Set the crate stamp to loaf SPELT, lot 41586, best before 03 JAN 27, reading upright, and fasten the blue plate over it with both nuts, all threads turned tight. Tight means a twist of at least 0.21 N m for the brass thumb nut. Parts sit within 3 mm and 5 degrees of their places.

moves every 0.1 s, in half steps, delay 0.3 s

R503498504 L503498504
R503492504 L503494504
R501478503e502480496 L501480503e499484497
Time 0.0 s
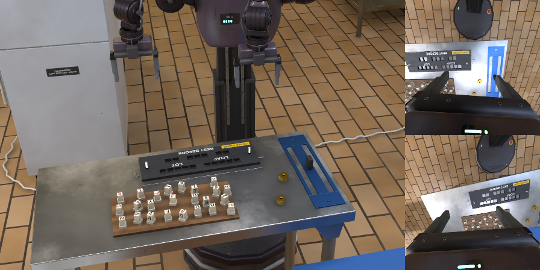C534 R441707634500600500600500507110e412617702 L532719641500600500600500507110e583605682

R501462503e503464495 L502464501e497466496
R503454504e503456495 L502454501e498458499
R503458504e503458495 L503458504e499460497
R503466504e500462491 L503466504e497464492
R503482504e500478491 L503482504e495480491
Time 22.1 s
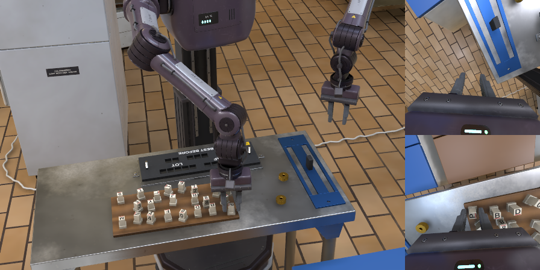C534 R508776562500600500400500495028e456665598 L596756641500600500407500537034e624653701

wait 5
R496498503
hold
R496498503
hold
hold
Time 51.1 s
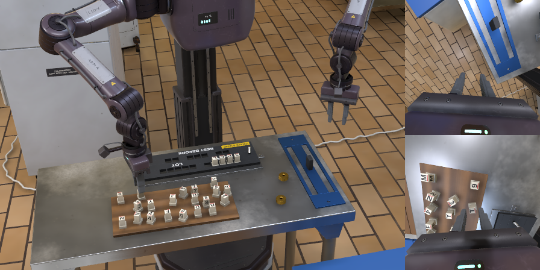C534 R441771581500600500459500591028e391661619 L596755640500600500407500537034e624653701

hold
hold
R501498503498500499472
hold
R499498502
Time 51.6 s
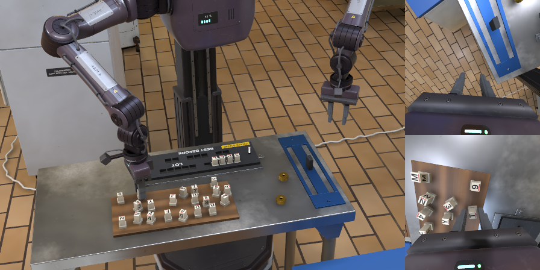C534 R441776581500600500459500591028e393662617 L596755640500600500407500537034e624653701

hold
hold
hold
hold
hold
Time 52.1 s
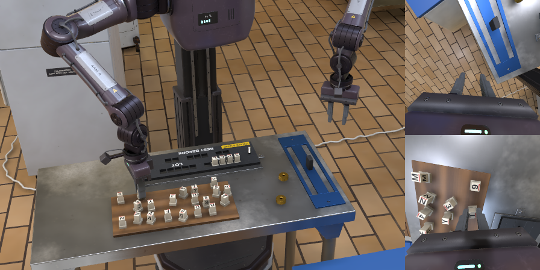C534 R442776581500600500459501591015e393662618 L596755640500600500407500537034e624653701

R499488502
R499476502
R500454504
R503438508
R516444514502502501500
R530462525502504501500
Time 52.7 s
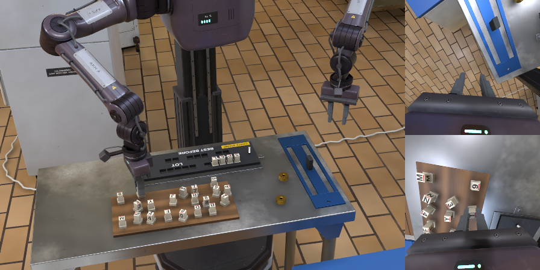C534 R441772581500600499459501591015e392661618 L596755640500600500407500537034e624653701

R553480543499508502500
R573494556500510500500
R588500570500510500500e549504457
R595500576500512500500e560500449
R597498575500512500500
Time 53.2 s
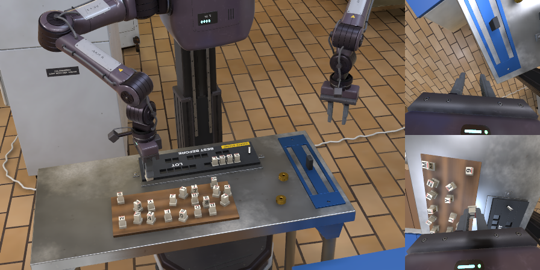C534 R451762588500600499463501593015e391659619 L596755640500600500407500537034e624653701

R597498576501512498500
R589500573501512498500
R580500564500512500500
R564502552500510500500e578512470
R546508539501506498500e557510483
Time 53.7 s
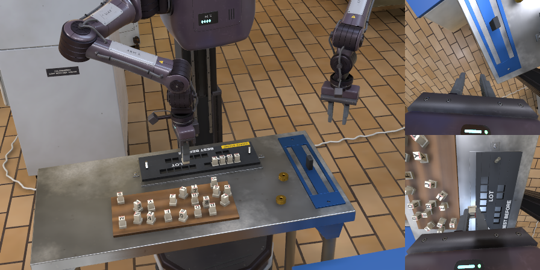C534 R477762608500600499474501596015e408661606 L596756640500600500407500537034e624653701

R525524523501504498500
R509538509
R500540504
R499534502
R497522501
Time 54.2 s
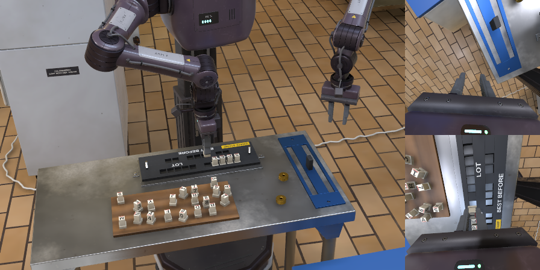C534 R491766619500600500480500598015e426666600 L596756641500600500407500537034e624653701

R497510501500500500500
hold
hold
hold
hold
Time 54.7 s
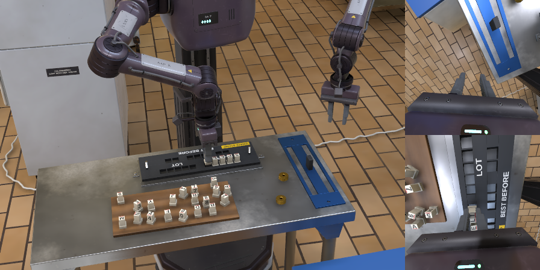C534 R491773619500600500480500598015e428670600 L596756640500600500407500537034e624653701

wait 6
R497500501
R497504501
R497506501
R497508501
R497510501
R499510502
R497510501
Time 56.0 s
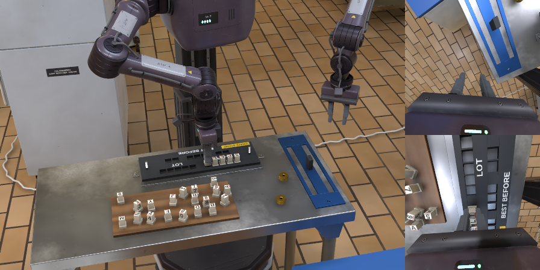C534 R491774619500600500480500598015e428671600 L596756640500600500407500537034e624653701

R497508501
R497506501
hold
hold
hold
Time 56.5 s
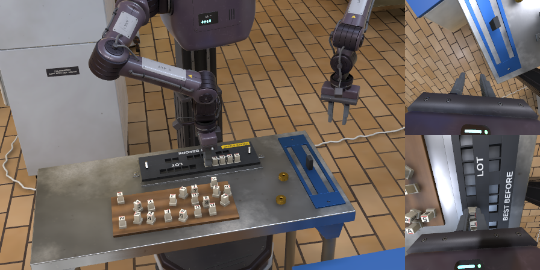C534 R491776619500600500480500598015e428672600 L596756640500600500407500537034e624653701

hold
R497500501500502500513
hold
hold
hold
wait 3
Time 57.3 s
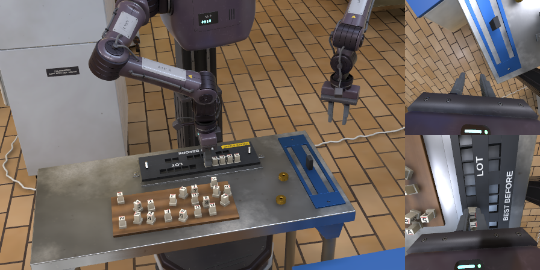C534 R491777619500600500481500598017e428672600 L596756641500600500407500537034e624653701

hold
R498486504
R497470501500498500500
R495454496500494500500e493470497
R490444489500484500500e487462499
R479458470500462500500e472464502
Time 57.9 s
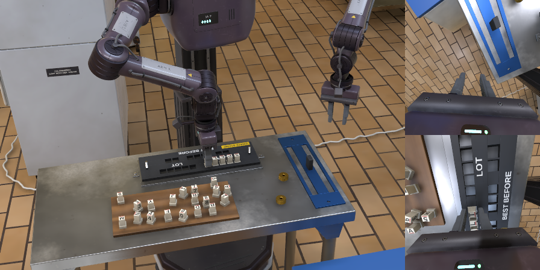C534 R491775619500600500481500598028e428672600 L596756640500600500407500537034e624653701

R466480451500440500500e468464507
R455494432500420500500e466460511
R449498421500408500500e462464511
R446498417500402500500e465470512
R446498417500398500500
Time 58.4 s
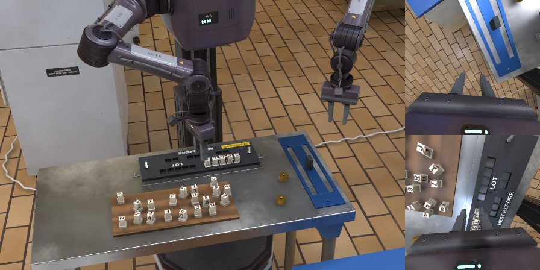C534 R486765610500600500447500585028e422663600 L596756641500600500407500537034e624653701

R446498417498396499500
R446500417498398499500
R447500415500398500500e499478502
R446498413499394502500e510474498
R446498413498394499500e508490497
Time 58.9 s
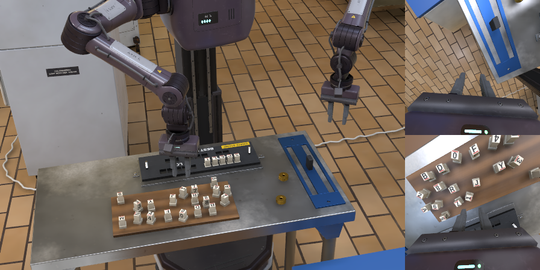C534 R471765587500600500400500507028e412654604 L596756640500600500407500537034e624653701

R448498418498400499500e501508498
R452504429500410500500e504526495
R460512444499428502500e510534494
R474516461497448501500e511532494
R485510480498470499500e508520497
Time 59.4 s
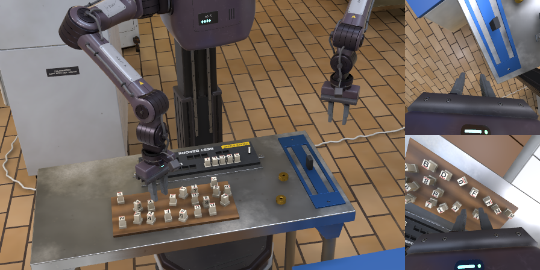C534 R456765563500600500438500422028e411651605 L596756640500600500407500537034e624653701

R494502493500486500500e507512494
hold
R499498502
R499498502
hold
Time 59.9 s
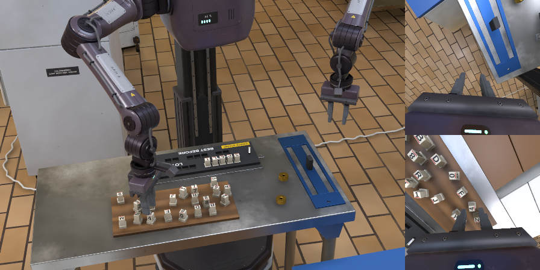C534 R451768555500600500468500405028e412657604 L596756640500600500407500537034e624653701

hold
hold
R500498504
hold
R501498503
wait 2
R498510504
R498520504
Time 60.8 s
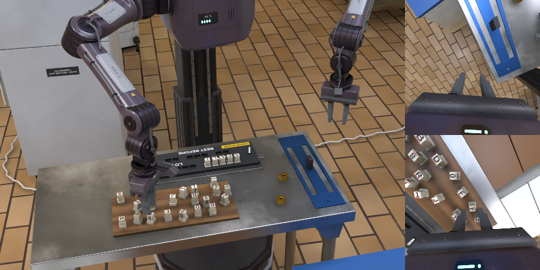C534 R451768555500600500468500405028e412657604 L596755640500600500407500537034e624653701

R499530502
R499534502
R499526502
R501512503
hold
